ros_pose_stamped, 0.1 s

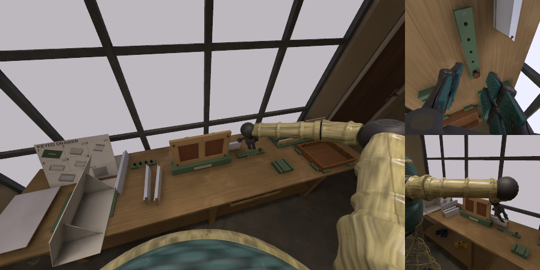R 800 -422 985, 29 -43 -85, 87 -24 42, 41. Base. Head -5 41. Camera 134 -8 1680, 75 -6 -66, -8 -100 0
pose: {position: {x: 0.8004, y: -0.4224, z: 0.9846}, orientation: {x: 0.788, y: 0.554, z: -0.003, w: 0.270}}
gripper: {position: 0.0411}
base: {forward: 0.0000, left: 0.0000, turn_left: 0.000}
head: {pan: -0.079, tilt: 0.714}

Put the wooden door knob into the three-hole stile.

pose: {position: {x: 0.8212, y: -0.4558, z: 0.9631}, orientation: {x: 0.729, y: 0.615, z: -0.090, w: 0.286}}
gripper: {position: 0.0501}
head: {pan: -0.082, tilt: 0.715}
